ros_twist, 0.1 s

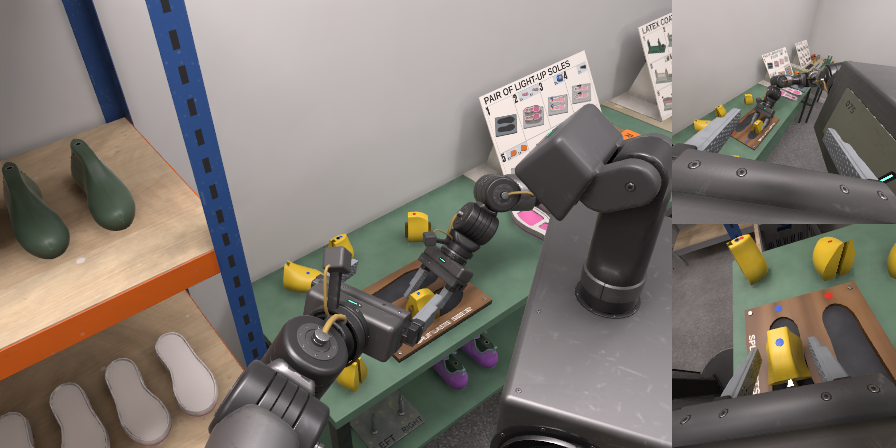R 374 -327 53, 39 61 -70, 84 -54 0, 63. L 297 42 475, -10 -94 -33, -99 14 -9, 110. Base. Camera 97 551 1019, 36 -69 -62, -91 -41 -8

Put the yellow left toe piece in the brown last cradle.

right_twist: {linear: {x: 0.028, y: 0.015, z: 0.181}, angular: {x: 0.00, y: 0.00, z: 0.00}}
right_gripper: {position: 0.063}
left_twist: {linear: {x: 0.000, y: 0.000, z: 0.000}, angular: {x: 0.00, y: 0.00, z: 0.00}}
left_gripper: {position: 0.110}
cmd_vel: {linear: {x: 0.000, y: 0.000}, angular: {z: 0.00}}
